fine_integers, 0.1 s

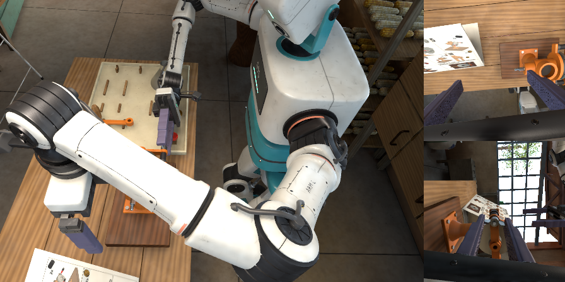R 385 99 160, 2 100 0, 19 -1 98, 38. L 470 350 311, 0 0 -100, 4 -100 0, 128. Base. Camera 305 577 835, -6 -59 -80, -100 2 6
38478,9942,15978,-2296,-21273,-21353,3793,47034,35037,31094,-31383,-614,46,12800,0,0,0

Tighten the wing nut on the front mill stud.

38392,9914,15876,-6217,-18569,-18731,0,47030,35041,31060,-31384,-624,48,12800,-2,-2,-1
